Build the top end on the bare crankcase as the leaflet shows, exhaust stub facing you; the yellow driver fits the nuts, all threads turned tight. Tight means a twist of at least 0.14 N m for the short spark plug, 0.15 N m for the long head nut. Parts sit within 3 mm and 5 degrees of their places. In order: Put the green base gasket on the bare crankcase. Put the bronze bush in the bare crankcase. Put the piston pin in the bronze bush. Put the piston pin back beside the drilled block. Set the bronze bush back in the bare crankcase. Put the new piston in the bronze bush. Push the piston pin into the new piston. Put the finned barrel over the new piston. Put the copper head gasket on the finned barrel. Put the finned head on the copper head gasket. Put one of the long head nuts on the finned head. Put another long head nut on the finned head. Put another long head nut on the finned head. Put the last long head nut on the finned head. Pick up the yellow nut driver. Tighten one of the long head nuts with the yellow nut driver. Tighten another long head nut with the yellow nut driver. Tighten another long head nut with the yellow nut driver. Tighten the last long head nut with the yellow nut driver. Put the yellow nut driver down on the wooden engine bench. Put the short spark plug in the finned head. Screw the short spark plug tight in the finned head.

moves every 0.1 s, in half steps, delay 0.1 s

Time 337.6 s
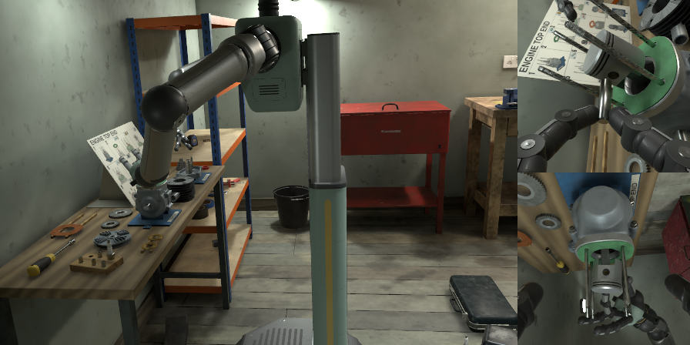C516 R409594678491571430599500486100t500440645i523602629m500558647r477603629e476514768 L404606627469525592556583496006t500513645i523422645m500489646r477420644e451536508

hold
hold
hold
hold
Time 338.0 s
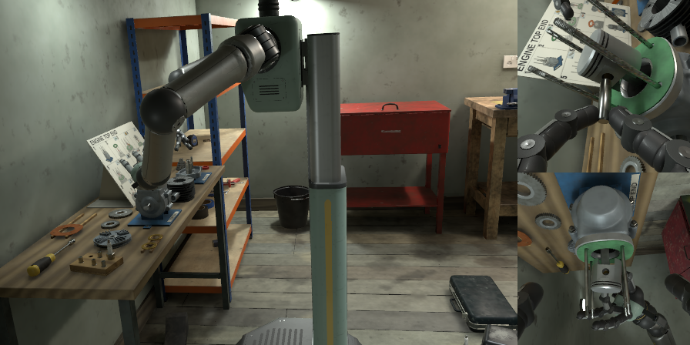C516 R409594678491571430599500486100t500440645i523602629m500558647r477603629e476514768 L404606627469525592556583497006t500513645i523422645m500489646r477420644e450537509

L502500500
hold
L503498503
L505498503
L505498505
